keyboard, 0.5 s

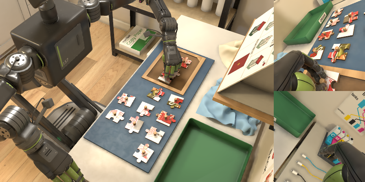R -205 783 345, 0 100 0, 86 0 -50, 96, tips 15 -12 123, 21 106 124, 4 106 125, -13 107 122, -28 104 102. L 143 965 897, -4 98 -17, -22 16 96, 6, tips 15 -36 124, 24 -57 126, 6 -57 125, -10 -40 63, -21 -40 56. Base. Camera 1010, 0 77 64, 100 0 0

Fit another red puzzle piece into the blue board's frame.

L> d2 f4 w2 x3
